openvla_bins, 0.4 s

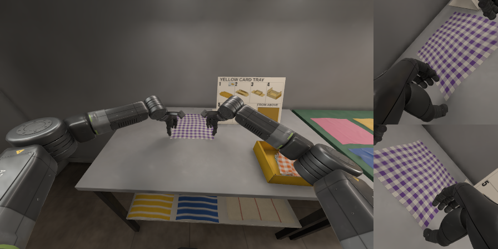R 134 27 679, 0 79 61, -23 -60 77, 48, tips 15 15 125, 21 78 125, 4 78 125, -13 79 122, -27 81 109. L -79 29 676, 1 79 62, -27 59 -76, 48, tips 15 -15 125, 21 -78 125, 4 -78 125, -13 -78 122, -28 -81 109. Base. Head 2 34. Camera 1358, 0 -78 -62

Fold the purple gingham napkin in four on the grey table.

122 127 141 127 139 136 127 128 128 128 128 128 128 128 128 128 128 128 128 128 128 128 125 125 146 128 120 121 127 128 128 128 128 128 128 128 128 128 128 128 128 128 128 128 128 128 128 128 128
